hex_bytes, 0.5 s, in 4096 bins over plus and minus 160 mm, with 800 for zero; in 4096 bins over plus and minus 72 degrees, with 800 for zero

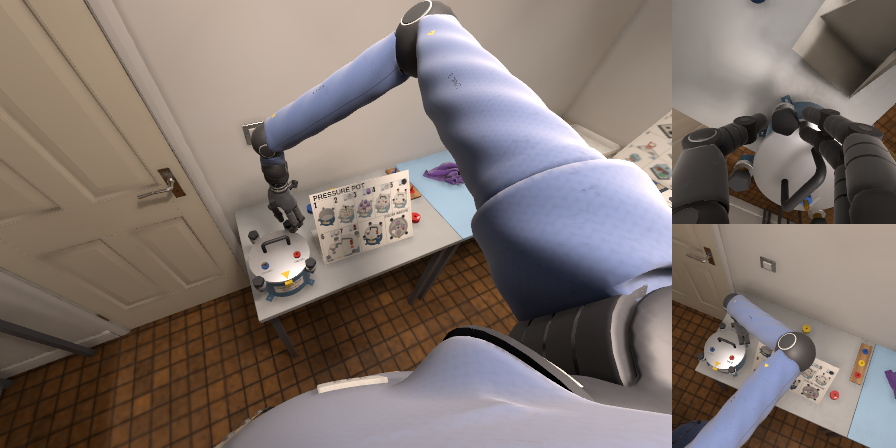R -188 739 614, -1 100 0, 81 1 -58, 43, tips 0 -34 176, 15 32 178, -15 33 178. Base. Head -19 50. Camera 907, 0 77 63, 100 0 0

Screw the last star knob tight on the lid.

7E88088007FE7F81CADA280089480D800770808800759801800800800800800
